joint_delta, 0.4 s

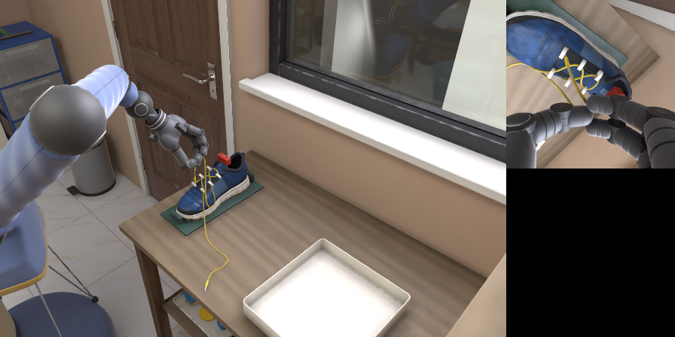R joints 145 36 -119 132 -71 0 133, 688 -173 194, 59 -6 -80, 56 75 35, 0, tips 0 -9 157, 15 4 159, -15 5 159. Torso joints 399. Base. Camera 374 -1256 961, 33 74 -59, 91 -42 -2

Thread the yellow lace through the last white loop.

R494501498499501493498500t500505497i500496498m500496498 B500500500
